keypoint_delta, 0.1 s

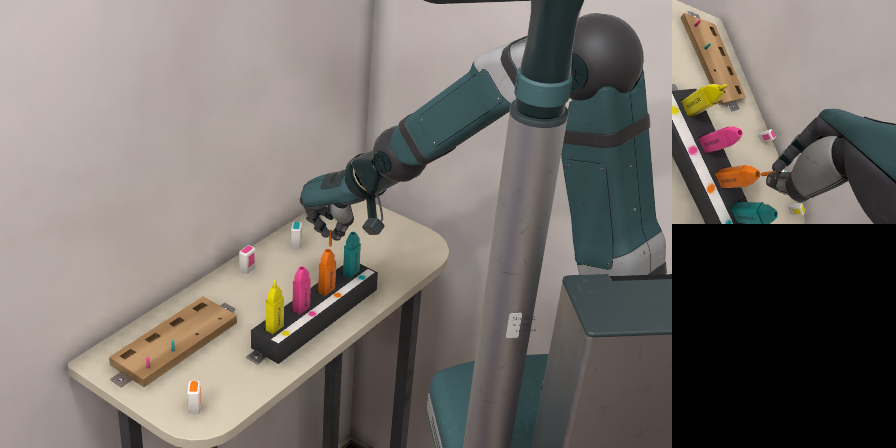R 21 929 1357, 10 94 32, -92 -4 39, 0, tips 15 37 124, 16 54 125, 6 43 69. Base. Camera 1083, 2 56 83, 100 -3 0

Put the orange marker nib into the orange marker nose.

R499508502t500502499i501497499m500500500 B500500500
